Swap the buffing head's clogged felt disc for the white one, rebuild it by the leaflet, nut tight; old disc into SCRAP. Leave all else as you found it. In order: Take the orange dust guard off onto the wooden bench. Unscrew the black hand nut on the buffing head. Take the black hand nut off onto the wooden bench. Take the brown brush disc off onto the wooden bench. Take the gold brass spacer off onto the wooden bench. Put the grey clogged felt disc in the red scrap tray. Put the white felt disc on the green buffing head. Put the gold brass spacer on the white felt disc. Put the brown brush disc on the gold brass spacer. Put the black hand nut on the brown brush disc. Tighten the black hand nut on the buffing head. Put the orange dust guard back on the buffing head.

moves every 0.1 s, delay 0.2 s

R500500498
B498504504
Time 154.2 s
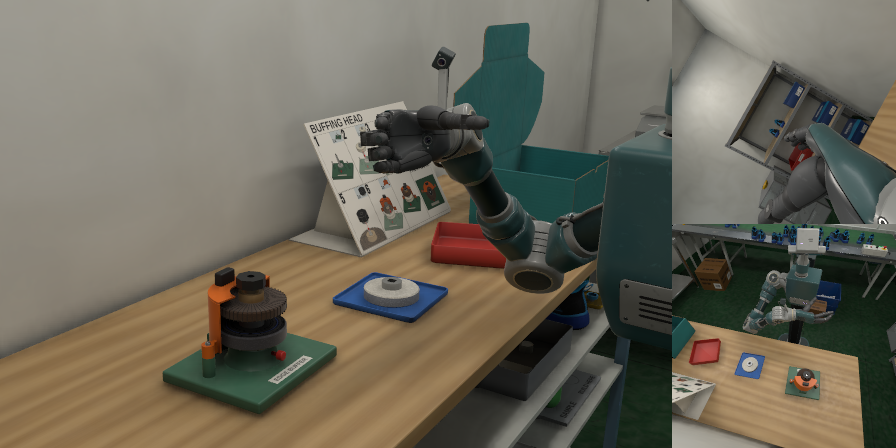C517 R525537465522482404403503477096t515488623i521606624m504606625r487607622l472604602e584606550

B493514513
B486528525
B480541536
B475551544
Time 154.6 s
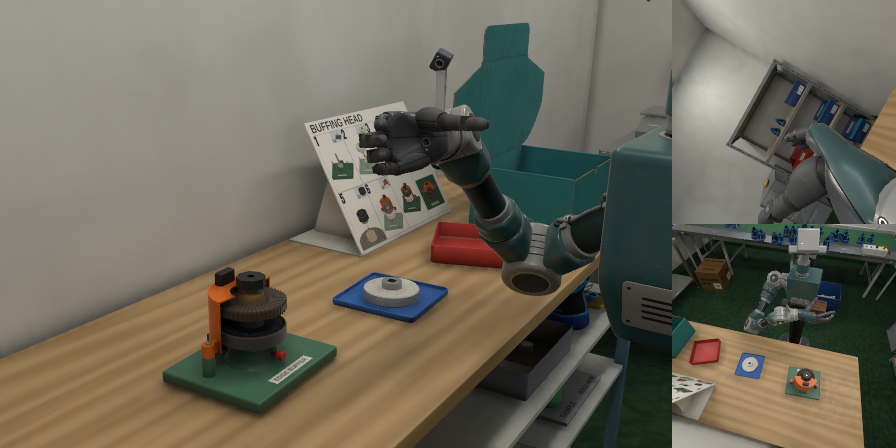C517 R523538457525481405403503474096t515488623i521606624m504606625r487607622l472604602e580606544

B472555549
B471554549
B474549545
B479541537
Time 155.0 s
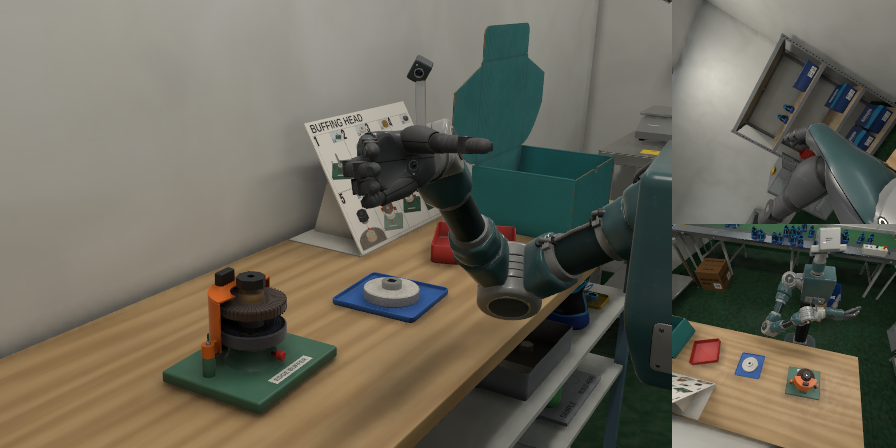C517 R519538420538482409408503461096t515488623i521606624m504606625r487607622l472604602e564606515

B485529527
B492515514
hold
hold
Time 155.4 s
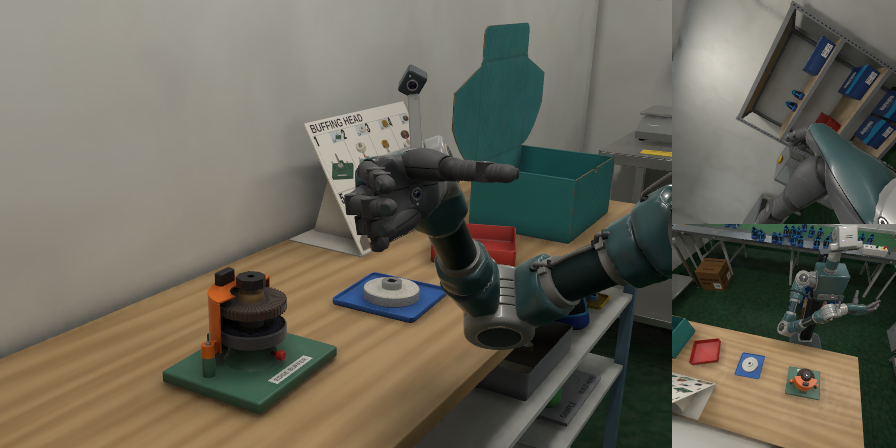C517 R520538397545482413411503454096t515488623i521606624m504606625r487607622l472604602e557607496

hold
hold
hold
hold
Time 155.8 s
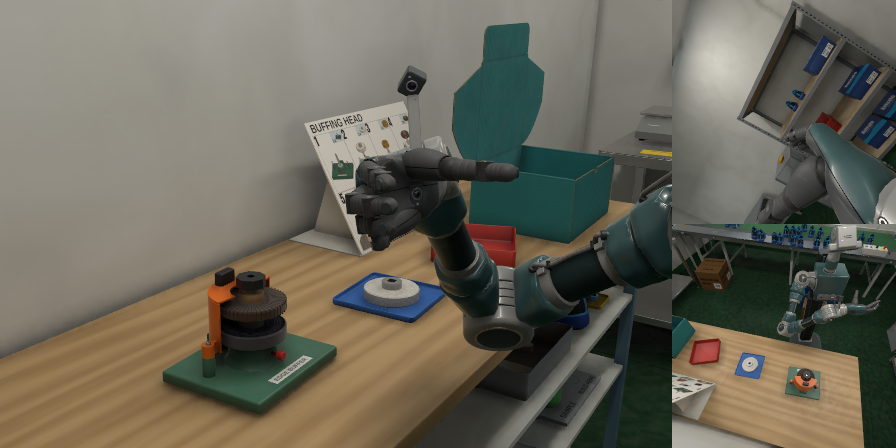C517 R520538400545481412411503454096t515488623i521606624m504606625r487607622l472604602e557607497

hold
hold
hold
R500500498500501501500
R497499497500502502500
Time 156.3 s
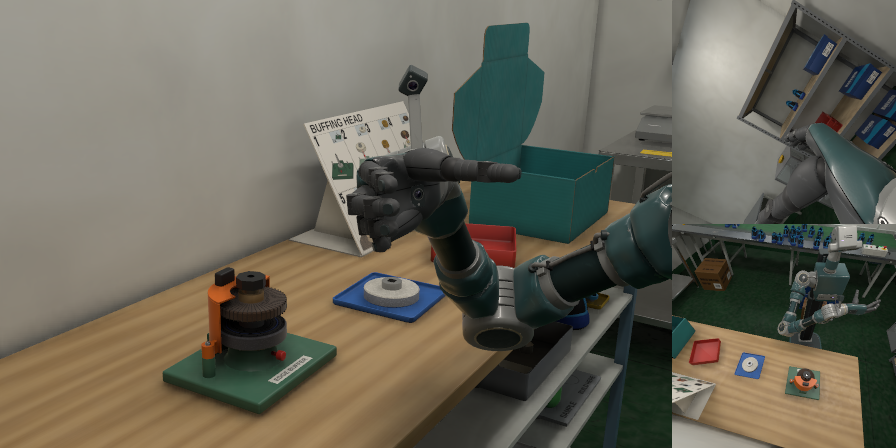C517 R520537399545482412411503454096t515488623i521606624m504606625r487607622l472604602e557606496

R493498496500504504500
R489496496500506506500e496495501
R485495495500508509500e495492503
R482494495500510512500e494491503
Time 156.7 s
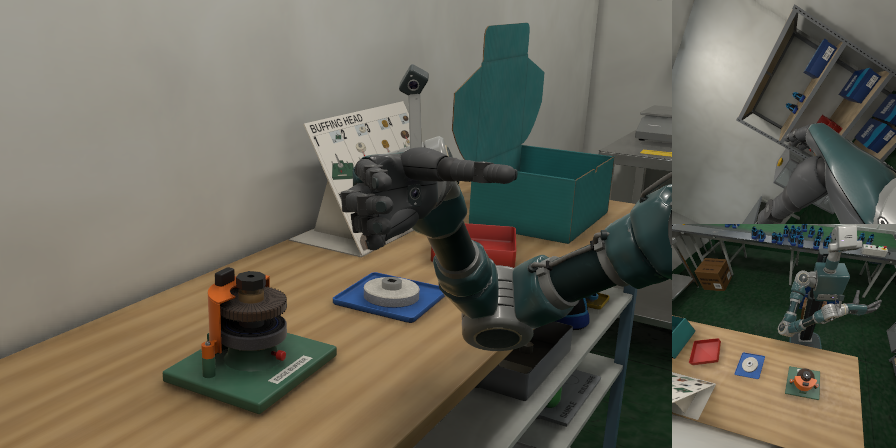C517 R518537398542483411409499458096t515488623i521606624m504606625r487607622l472604602e556606496

R479492495500512514500e493491502
R478489495500514517500e492489502
R477488495500515520500e492487503
R477486496500516523500e491485503
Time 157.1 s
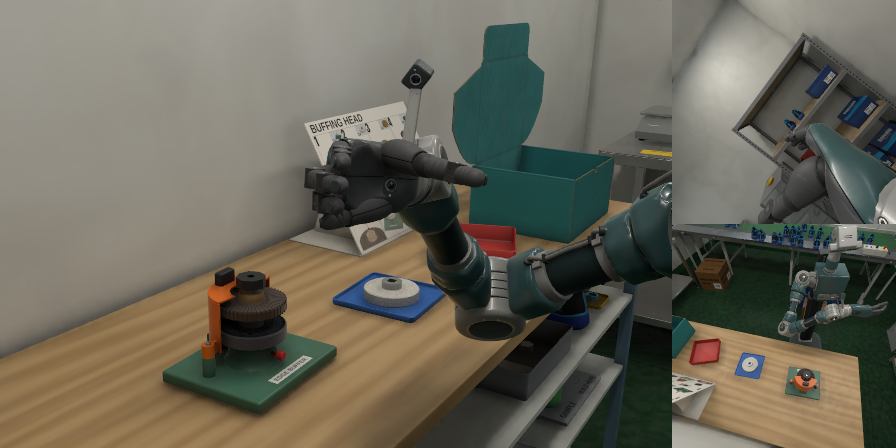C517 R509534397530490405406483471096t515488623i521606624m504606625r487607622l472604602e553601497

R477484496501517526500e491484503
R480481495501517529500e490482502
R484479494502517532500e489480502
R488478494503517536500e489479502
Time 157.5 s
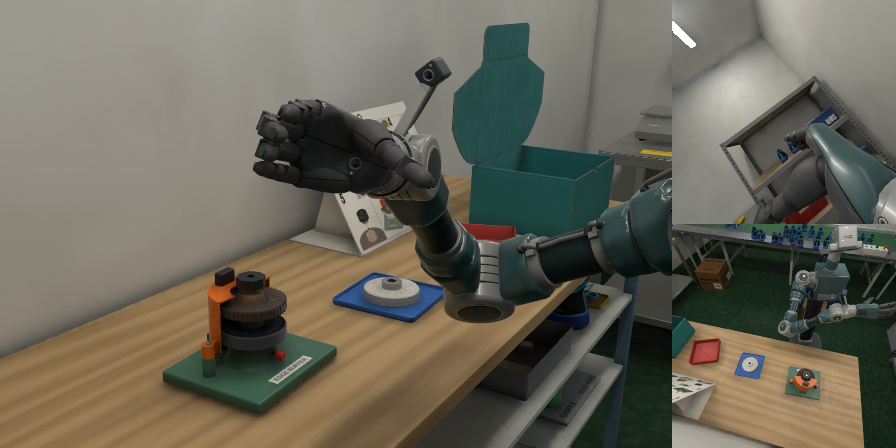C517 R500530396513498401411455489096t515488623i521606624m504606625r487607622l472604602e550596498

R493478492504516539500e489477502
R500480489506514542500
R507483486507512545500
R512488484509511548500e491473501
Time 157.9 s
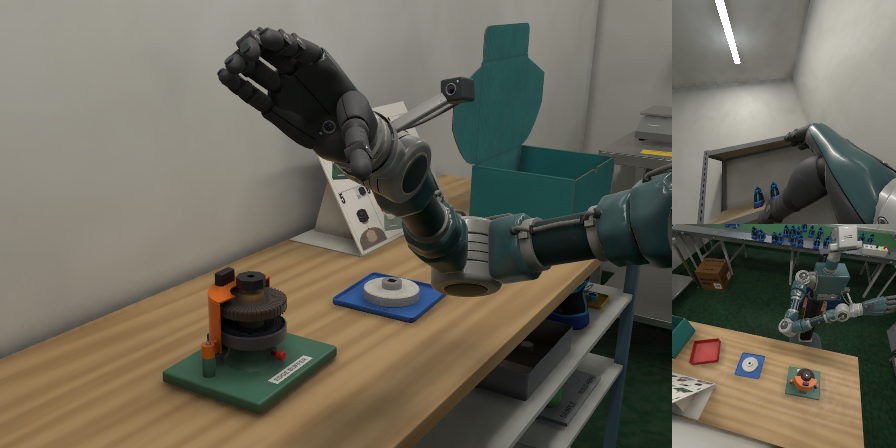C517 R493521394488504401443418504096t515488623i521606624m504606625r487607622l472604602e545587499

R516495481511508549500e491471500
R520504478514505550500e492469501
R522515477516502552500e493468501
R522525479518500552500e494469499
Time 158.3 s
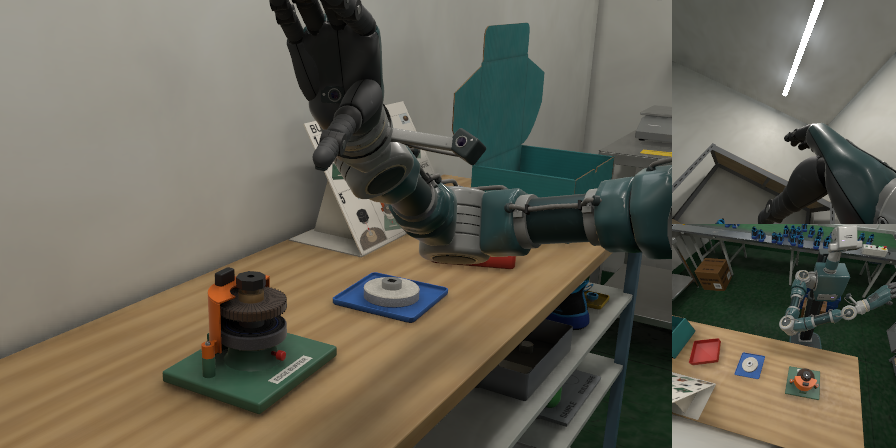C517 R496516388469504405508400494096t515488623i521606624m504606625r487607622l472604602e541576499

R519536482521497551500e496467500
R514547487525494550500
R506556494528492549500e497466498
R497561504531490546500e499469498
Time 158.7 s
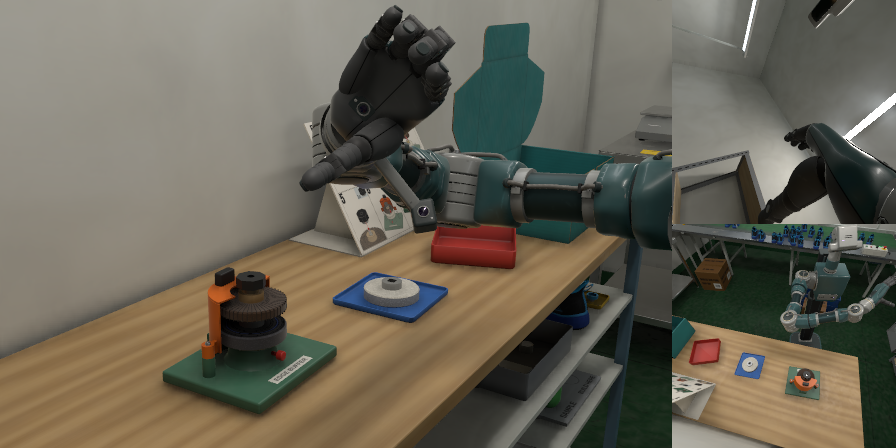C517 R505526380466505406571436470096t515488623i521606624m504606625r487607622l472604602e539563500

R489563515534489542500e499469496
R481560528537489539500e502466498
R474556539539489535500e502466496
R468549550541489531500e503468495
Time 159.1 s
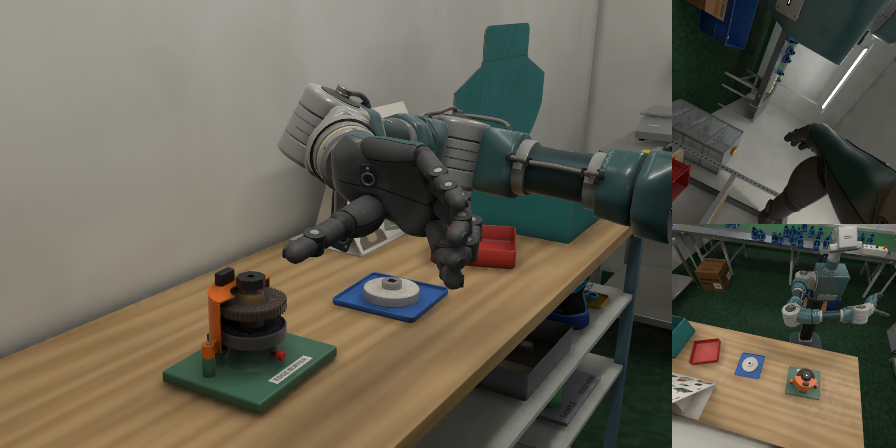C517 R504551382469525408595508470096t515488623i521606624m504606625r487607622l472604602e538550499

R464538559542490527500e504468494
R462526567542492524500e505471495
R463513571541495520500e505472494
R466503574540497517500e506474495
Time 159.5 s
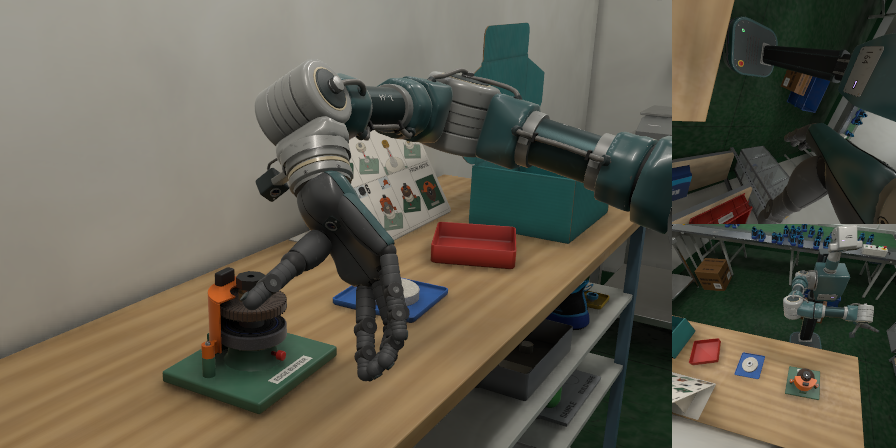C517 R492573403464558427582557505096t515488623i521606624m504606625r487607622l472604602e539537498

R469499580539495514500e510475499
R474498586537492510500e513477504
R480495587534491506500e515480507
R487491582531492503500e515482507
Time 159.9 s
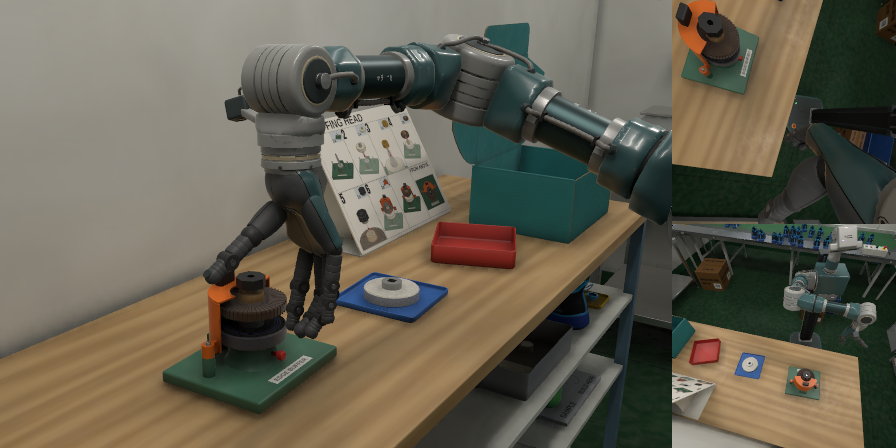C517 R478577437452580464565560547096t515488623i521606624m504606625r487607622l472604602e543526497

R494487574529493500500e514484506
R499484565526495497500e513486505
R501484557522497496500e511489504
R503485548518498496500
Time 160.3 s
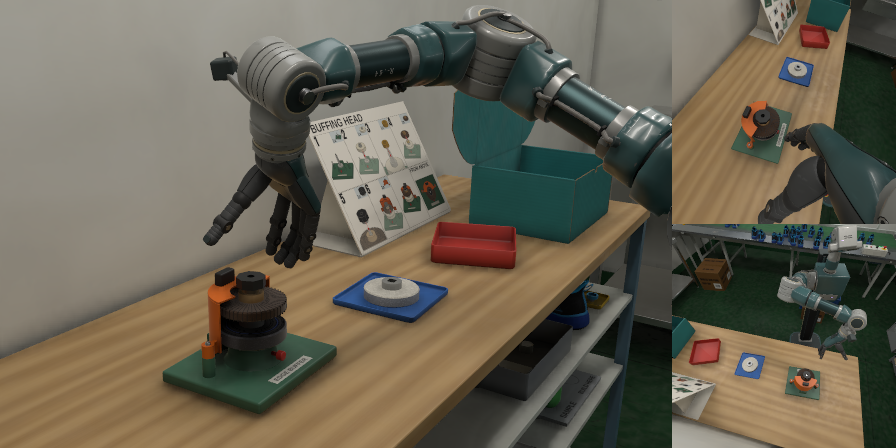C517 R472574474451587497555534576096t515488623i521606624m504606625r487607622l472604602e550519500

R505487538515499496500
R505489528512499497500
R504492519508500498500
R503495511505500499500
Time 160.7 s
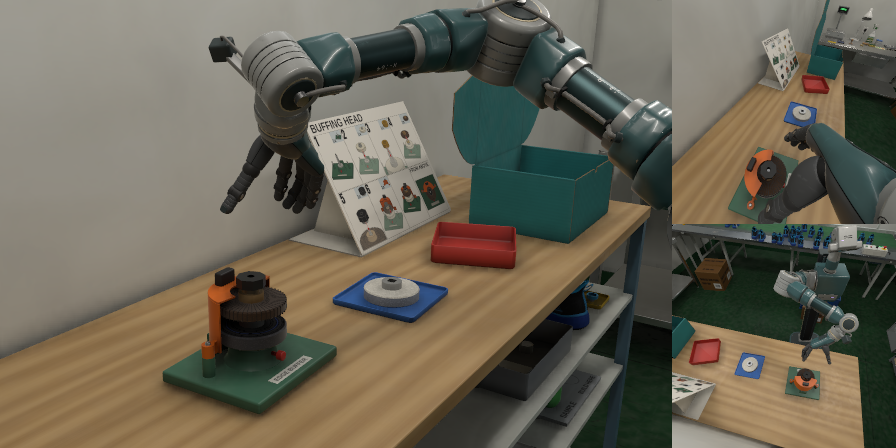C517 R474567496457588519554508584096t515488623i521606624m504606625r487607622l472604602e554514502

hold
hold
hold
hold
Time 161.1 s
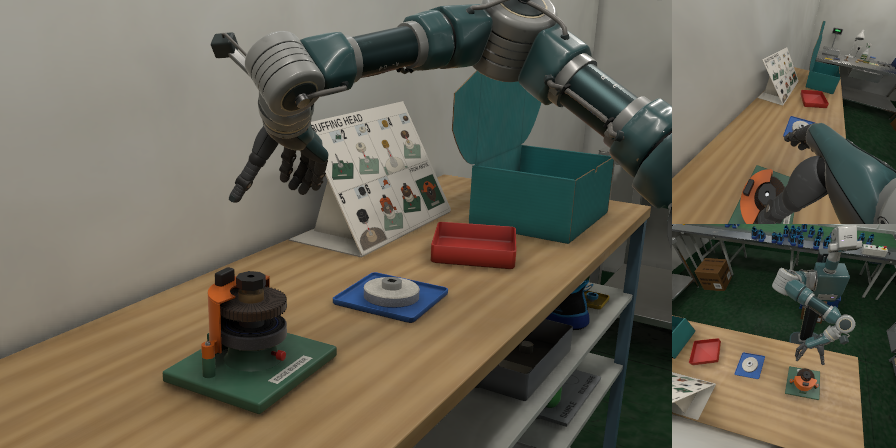C517 R475565502459587526553500585096t515488623i521606624m504606625r487607622l472604602e556513503

hold
R501499497
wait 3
R501500499m500499500
Ri498500500m500488501r500494501l500499501
Ri496500500m500457488r500467498l502482507
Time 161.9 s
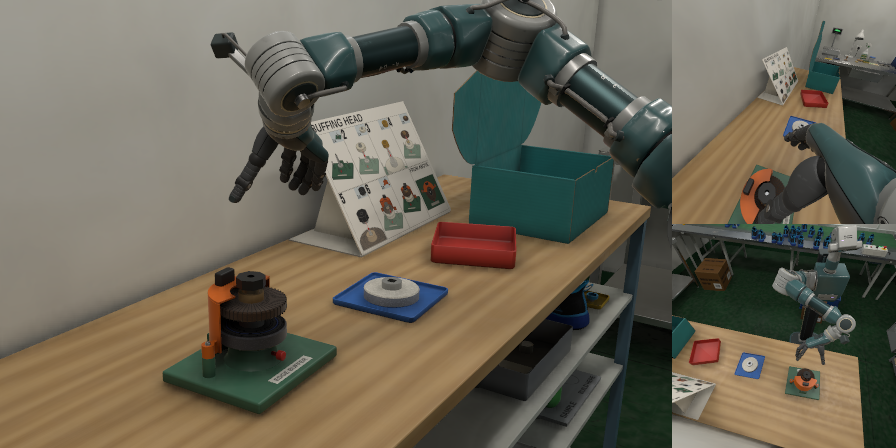C517 R475565502459587526553500585096t515488623i521606624m504606625r487607622l472604602e556513502

Ri495500500m501443464r502439474l505451500
Rm502459455r502447453l507439474
Ri498500500m502483467r504473453l505459452
Rm501496487r501494475l503486463
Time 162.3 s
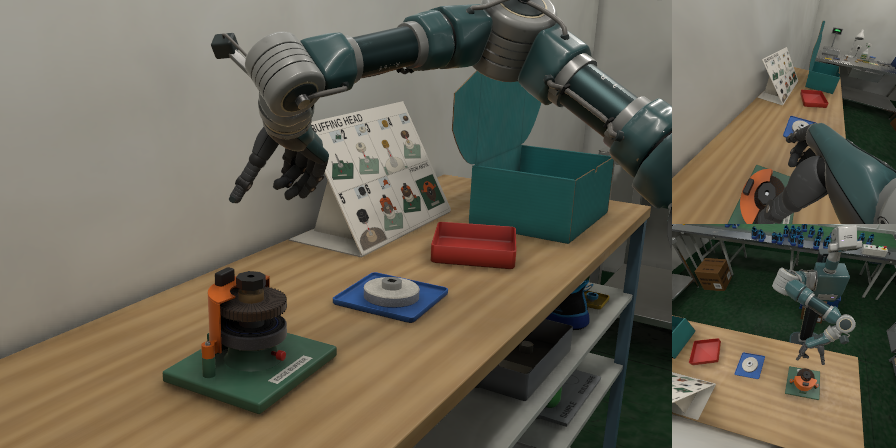C517 R475565502459587526553500585076t515488623i517605624m505552600r487553606l474565607e556513503

Rm500498493r500499493l500500482
Rr500500498
R500502499t500505501i500495501m500500497r500501496l501501497
R497509500t500510502i500490502
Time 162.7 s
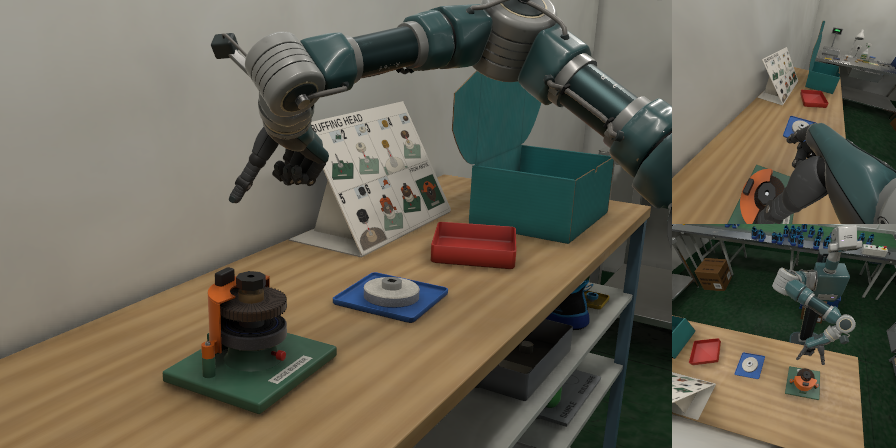C517 R475565502459587526553500585072t515488623i515606624m506544576r490540570l478538562e556513503

R492518502t500512501i500488501r500500497
R488527504t500512500i500487500
R485534506500499499500t500510500i500489500
R483540507t500511500i500488500
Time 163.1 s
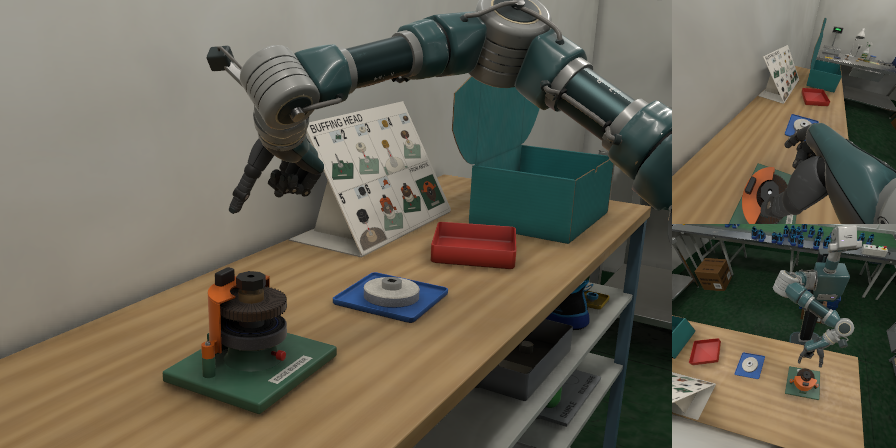C517 R473570503459587526553500585054t515499625i515593626m506544574r490540566l479539560e554515503

R482541507500499500500t500512500i500489500
R484538506t500510500i500495500
R487530505t500502500i500497500
R490523504t500502500
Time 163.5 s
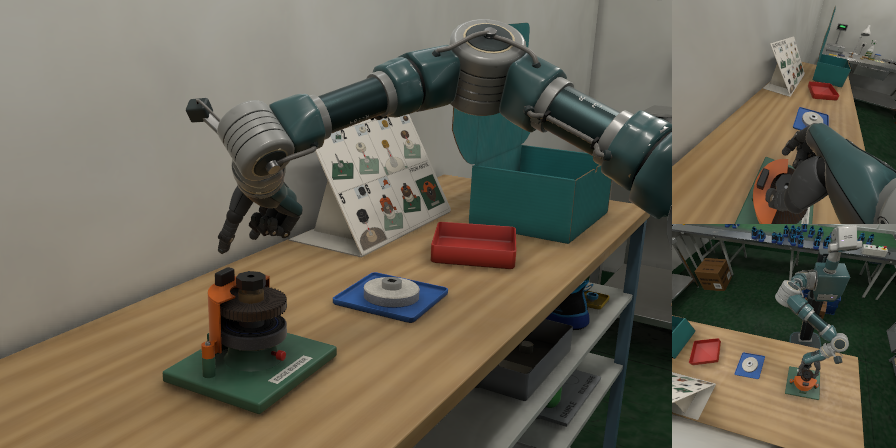C517 R466586507459588525552500585032t515514625i515578625m506544574r490540566l479539560e548524502

R493517503i500496500
R494514502t500509499i500489499m500500498r500500498l500500498
R496510501t500501500i500499500m500499500r500500499l499500500
R498505500i500504500m500500501r500500501l500500501
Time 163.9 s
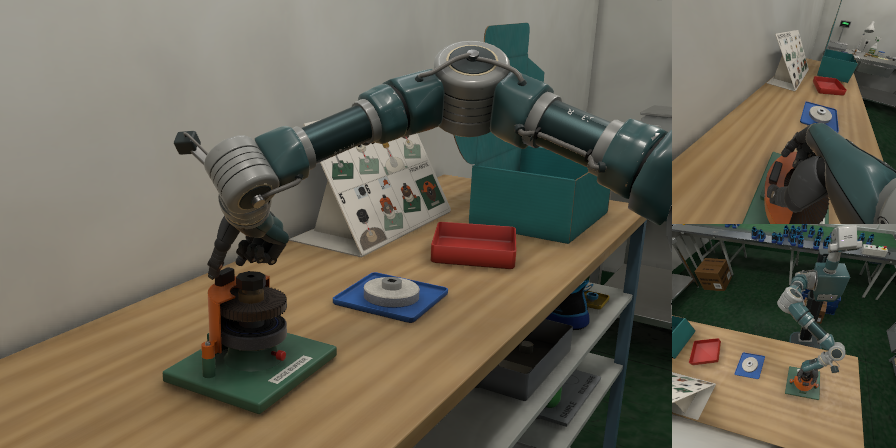C517 R461597509459588525552500585025t515518624i515573625m506544574r490540566l479539559e543532500

Rr500500501
hold
Rt500506500i500495500
Ri500495500
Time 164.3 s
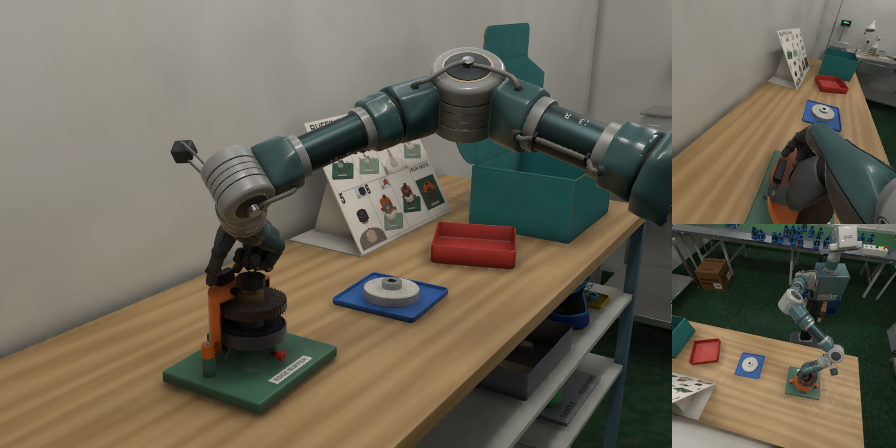C517 R461598509459588525552500585028t515517625i515576625m506544575r490540566l479539560e543533500

Rt500506500i500495500
Rt500505500i500495500
Rt500500499
Rt500499500i500495500
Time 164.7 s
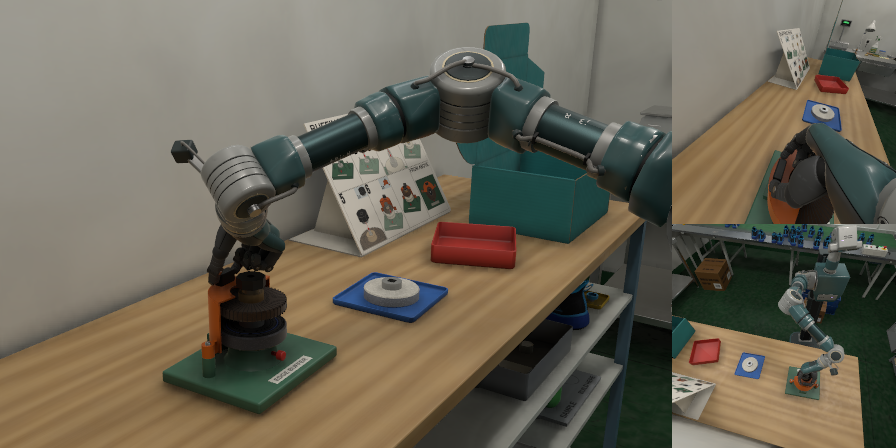C517 R461598509459588525552500585018t515524625i516570625m506544575r490540566l479539560e543533500

Rt500504499i500497499
Rt501514497i501489497m500500498r500500498l500500498
Rt502522494i502482494m500500497r500500497l501500497
Rt502524493i503479493m500500497r500500497
Rm500500497r500500497l501501497
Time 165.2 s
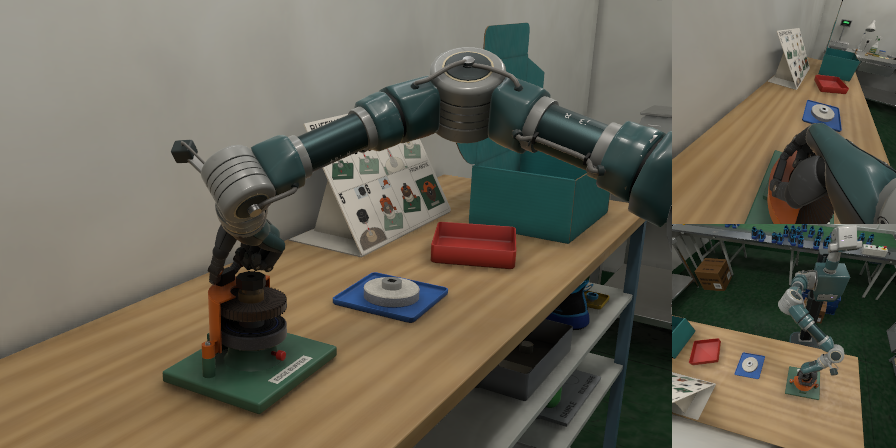C517 R461598509459588525552500585015t515525624i516567625m506544573r490540565l479539559e543533500

Rm500500497r500500497
Rm500500497r500500497l500500498
Rm500500497r500500497l500500498
hold
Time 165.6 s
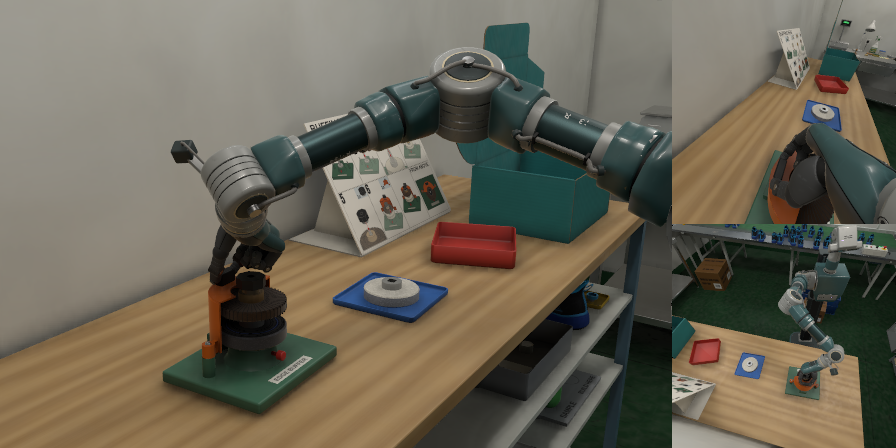C517 R461598509459588525552500585015t515526624i516567625m506544569r490540561l479540555e543533500

Rm500500497r500501497l500501498
hold
R501498500m500500497l500501498
hold
Rm500501498r500501499l500501499
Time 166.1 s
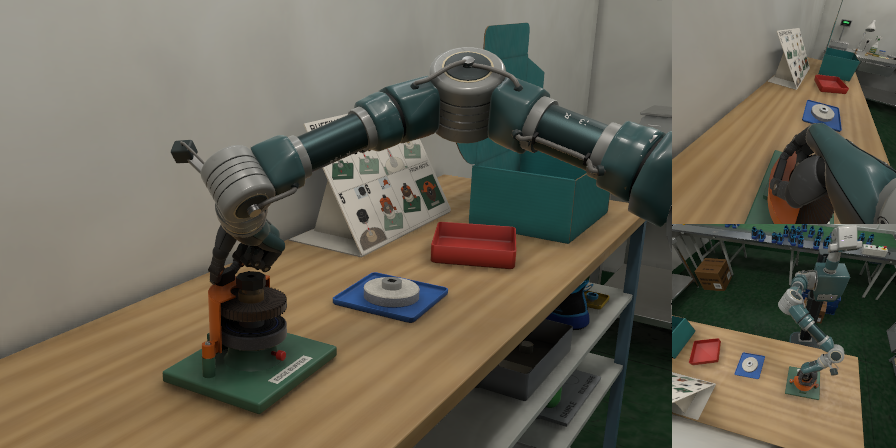C517 R461598509459588525552500585015t515526624i516567625m506544565r490541557l478541552e543533500

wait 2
R501491499r499502499
R501484499
R500478499
R498477500
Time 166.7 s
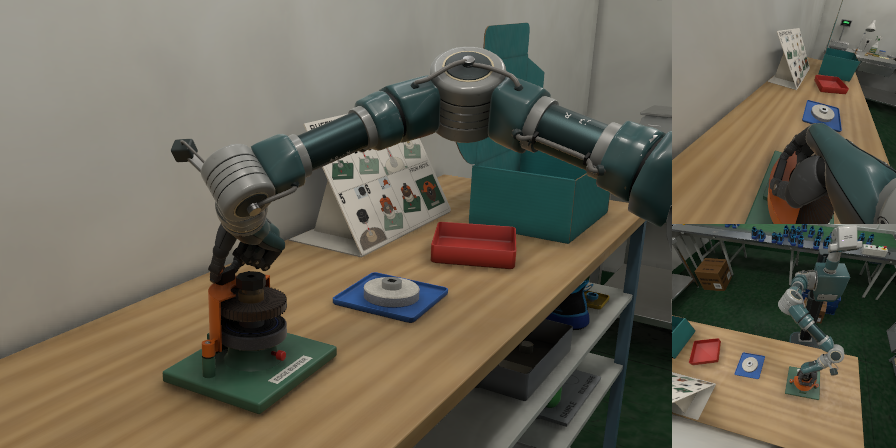C517 R461596510459588525552500585015t515526624i516567625m506545563r490543556l478542551e543531500

R493474502
R488472503500499500500
R483471499501497500500
R479473491501494500500
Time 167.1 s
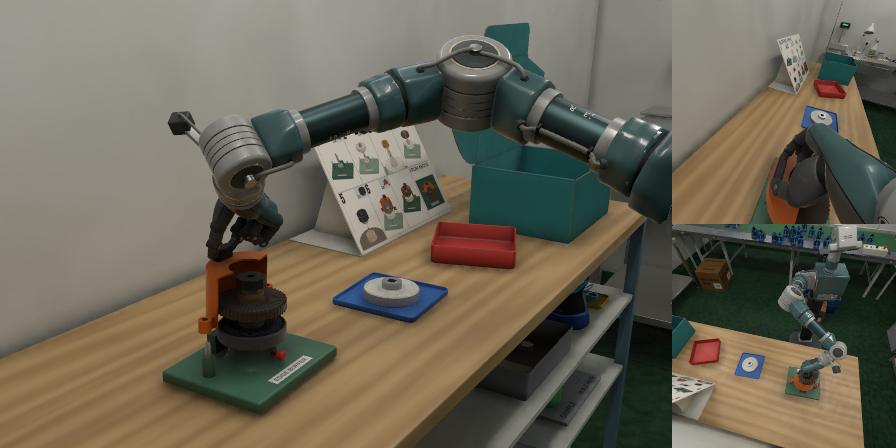C517 R459588511459588525552500585015t515526624i516567625m506545563r490543556l478542551e544529499

R477483474500490501500
R476493460500486501500
R476499452501484500500
R475500451501484500500
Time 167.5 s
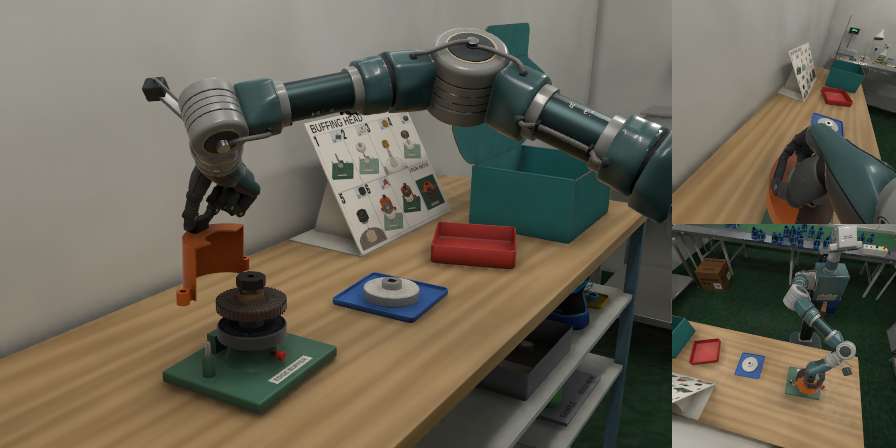C517 R449578505457588520543500590015t515526624i516567625m506545563r490543556l478542551e539526491

R475502451500484501500
R475506452500484501500
R476516457500485501500
R477528462500487500500
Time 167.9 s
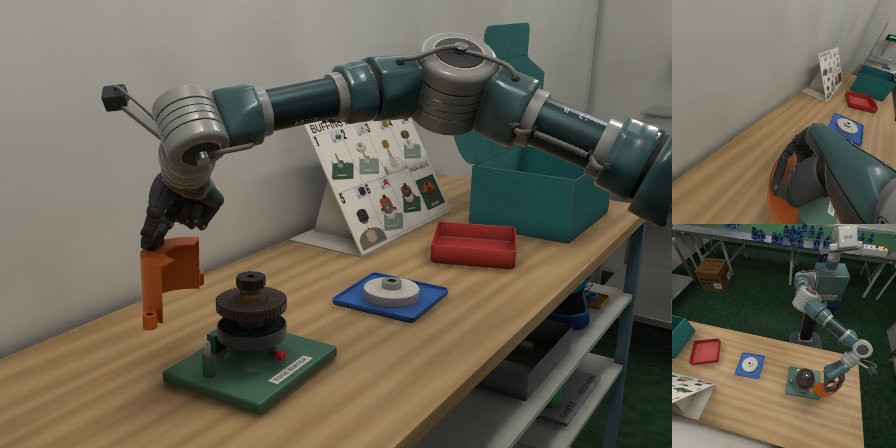C517 R438579485453588510521500598015t515526624i516567625m506545563r490543556l478542551e533529481

R481539472500490500500e486536485
R486544480500493501500e488545493
R493543489e492545498
R498537495500499501500e495539499
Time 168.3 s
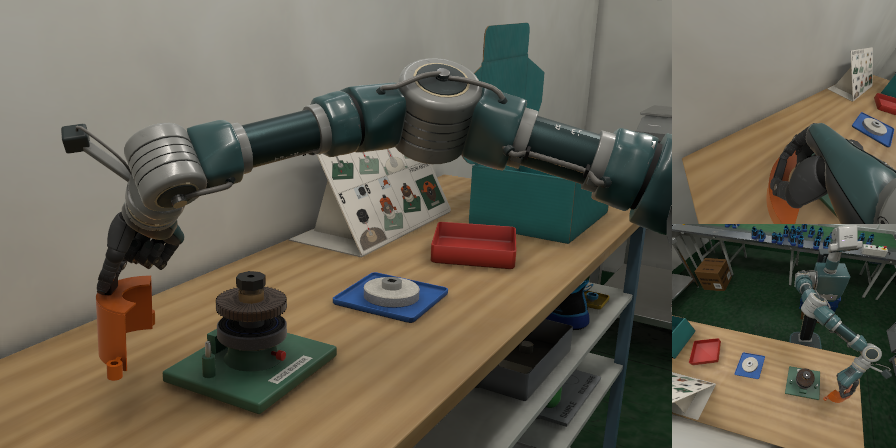C517 R429589472453588503505500600015t515526624i516567625m506545563r490543556l478542551e528537475

R500529498e498531499
R501522499e499525500
R501515499e499517498
R501510500t503517495i502484495
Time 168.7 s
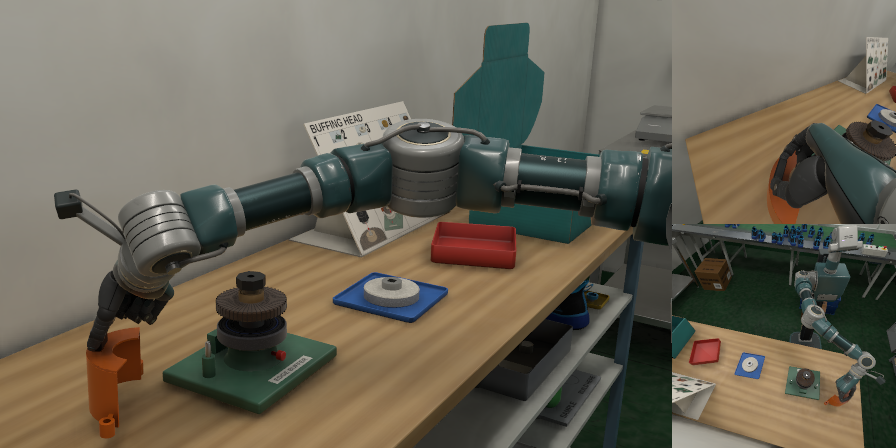C517 R427605469452588501502500600015t515526624i516567625m506545563r490543556l478542551e526552475

R501505499t501506499i501494499
Rt500499500i500501500
R502498499t499499500i500501500
R501496499t500498500i500501500
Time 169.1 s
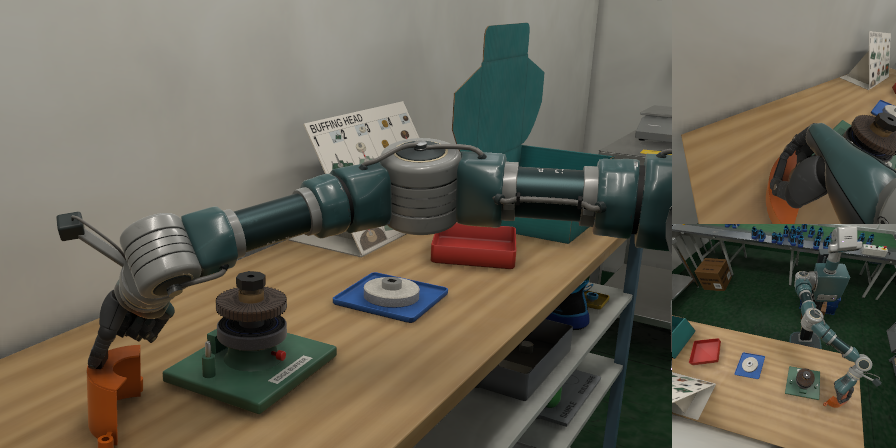C517 R427610469452588501502500600016t515526624i516568625m506545563r490543556l478542551e526557475

R501496499t500498500i500502500
Rt500494500i500506500m500500502r500499501l500499501e501508500
Rm500499506r500499502l500500503
Ri499503500m500498507r500498506l501498505
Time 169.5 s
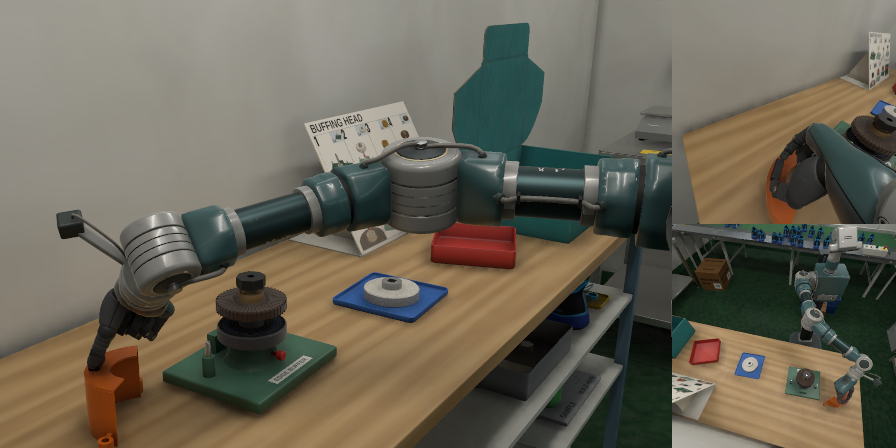C517 R427610469452588501502500600019t515523624i516570625m506545563r490543556l478542551e526556475

R501498500i499502500m500499507r500499504l500499503
R501493499t501494500i500507500m500500505r500499507l501498504e501502499
R502485499t501490500i500510500l501499504
R503477500500499499500m500500502r500499503l501499503
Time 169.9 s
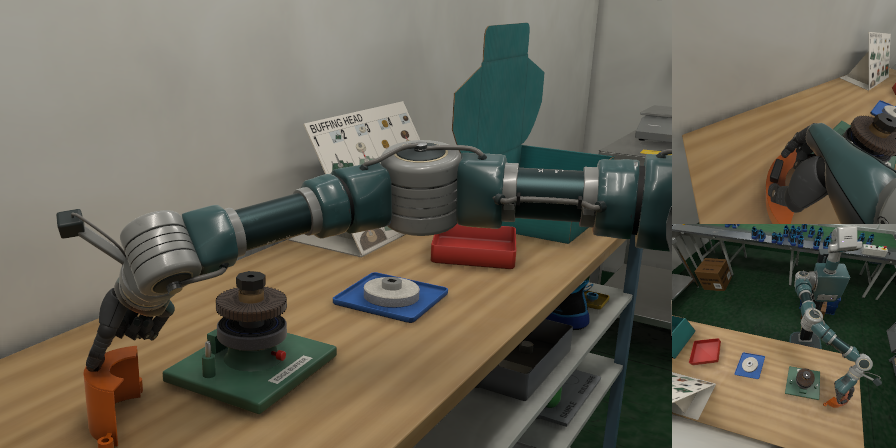C517 R427609469452588501502500600026t514518624i515575625m506543570r490541561l478540555e526557475

R505470503r500500501
R511464509500499497500m500500501r500500501l500500501
R519463515501498494500
R528469523501497490500
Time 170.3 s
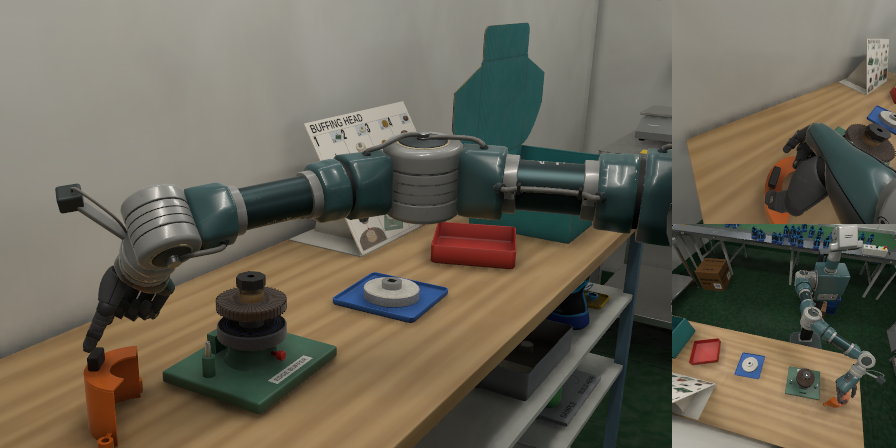C517 R428599470453588501501500600041t515508624i515585625m506543574r490540565l479539559e528551479

R535479529501496488500
R539489533501495486500
R540496533502495486500
R540499533502495485500
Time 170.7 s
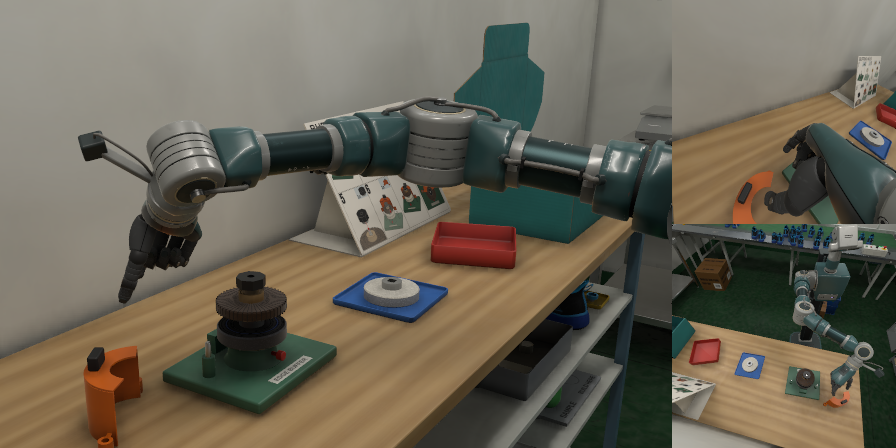C517 R438589478463593500498499600041t515508624i515585625m506543574r490540566l478539560e533545489

R539499533502495485500
R537499531501496486500
R534500528501496488500
R529501523501496489500
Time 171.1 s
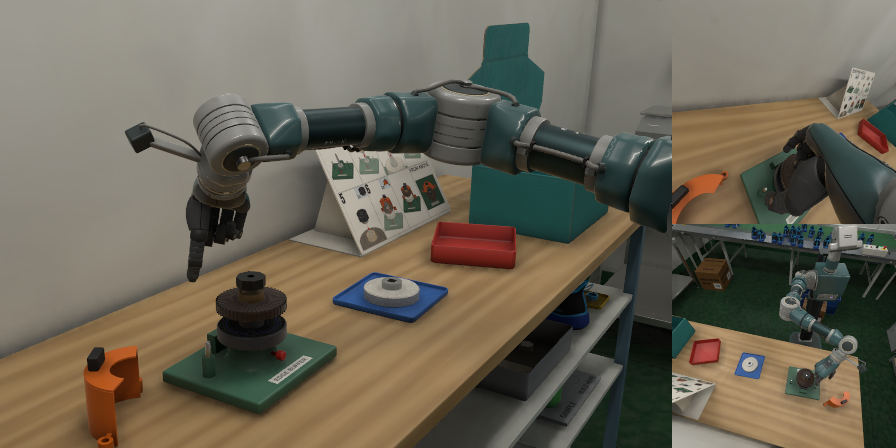C517 R456588492483599500490498600041t515508624i515585625m506543574r490540566l478539560e542542503

R523504518501497491500
R514507510
R506510504500500498500
R502507500500500499500
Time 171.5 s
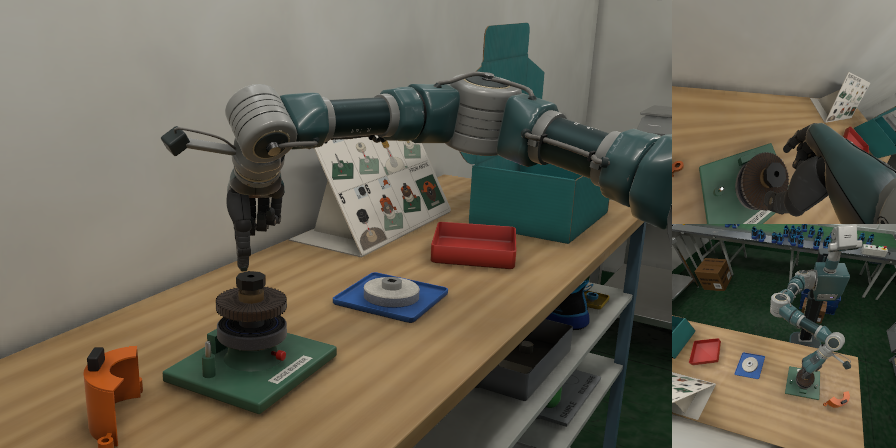C517 R469589503499600500485500599041t515508624i515585625m506543574r490540566l478539560e551541512

hold
hold
hold
R501506498
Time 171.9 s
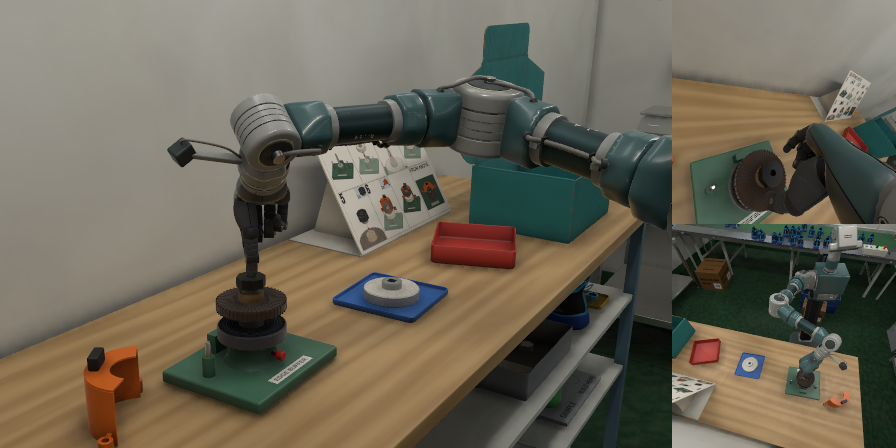C517 R470592504500600500485500599041t515508624i515585625m506543574r490540566l478539560e551542513

R501512496
R501516495
R501515494
R503510491
R502503486
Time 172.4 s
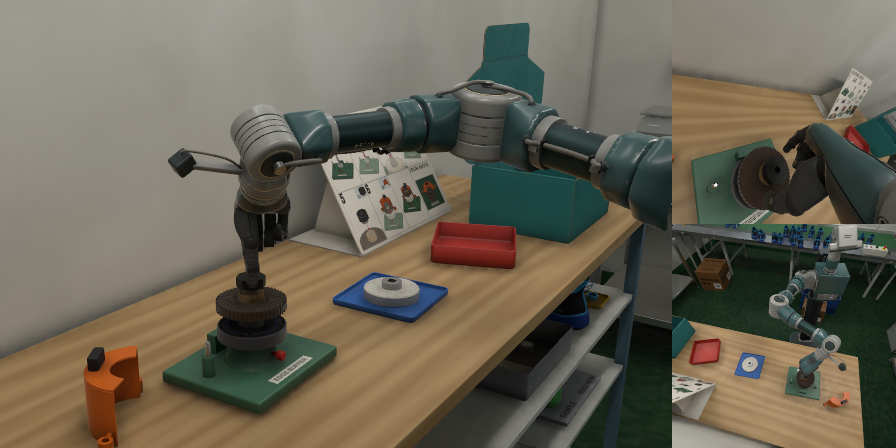C517 R470596503500600500485500599041t515508624i515585625m506543574r490540566l478539560e551544513

R494499483
R487499480
R489499476i501495500
R500499473i500493500
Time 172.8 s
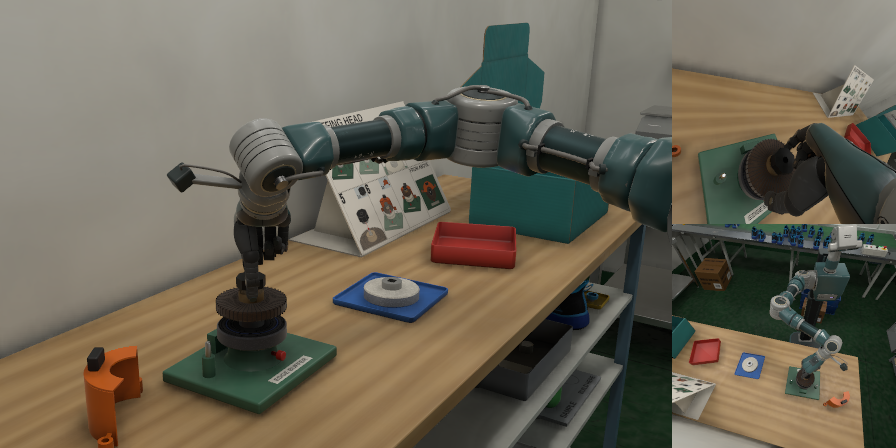C517 R470598499500600500485500599044t515508624i514589625m506543574r490540566l478539560e549545511

R514499477i500490501
R525499485i498488501
R529499501i498491500e514491513
R525499514i497498500
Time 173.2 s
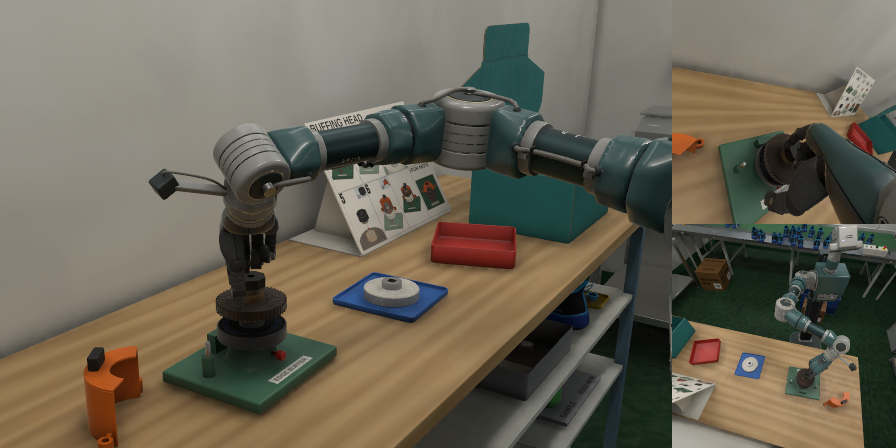C517 R467598490500600500483500599043t516508624i518589625m506543574r490540566l478539560e545545507

R513500523i497503500
R500501525i498506500
R486501520i499510500
R476501511i500512500
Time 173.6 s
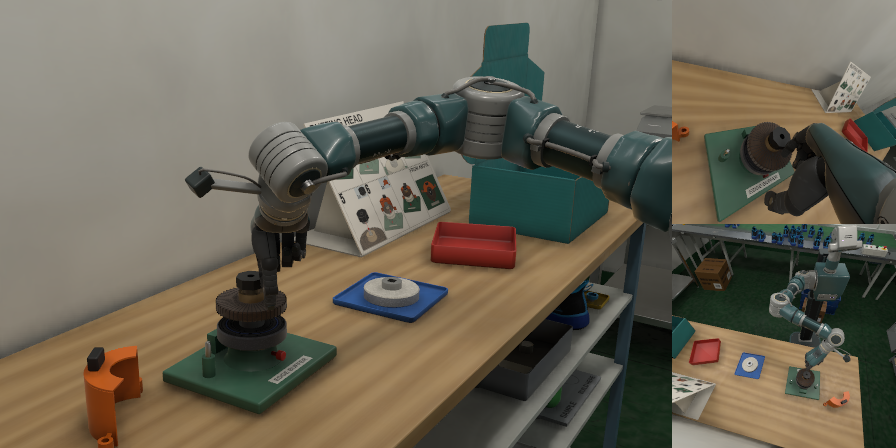C517 R477598493500600500484500599036t515508624i515574625m506543574r490540566l478539560e552542513

R473500497i501508500
R477499485i502502500
R489498476i503498500
R501498473
